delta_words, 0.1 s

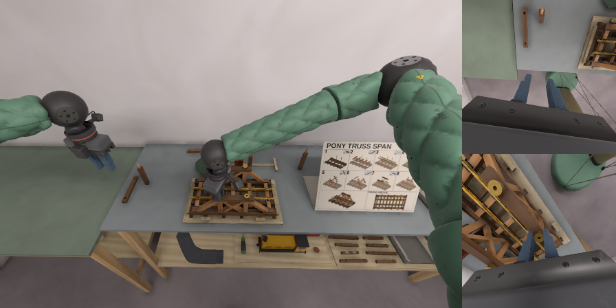R -41 572 383, 1 100 0, -43 1 -90, 18. L -409 439 405, 0 100 0, 98 0 -18, 32. Base. Head 1 43. Camera 1600, 0 69 73, 100 0 0

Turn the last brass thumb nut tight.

R left 2 cw 28 close 18 L right 0 B500500500 E499500
